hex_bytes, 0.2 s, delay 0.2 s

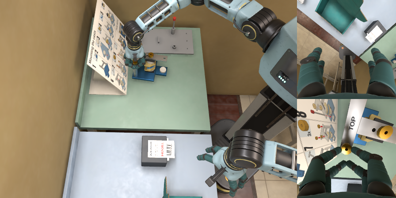R -43 995 720, 1 100 0, 100 -1 8, 20, tips 19 -18 131, 19 18 131, -19 6 127, -19 -7 127. L 227 754 163, 0 100 0, -63 0 78, 112, tips 19 66 131, 19 -66 131, -19 -66 131, -19 66 131. Camera 1139, 2 88 47, 100 -2 0

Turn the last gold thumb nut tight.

800800800800800800F2F800800800800800800800800800800800800800800800800800800000800800800800800800800800800800800800
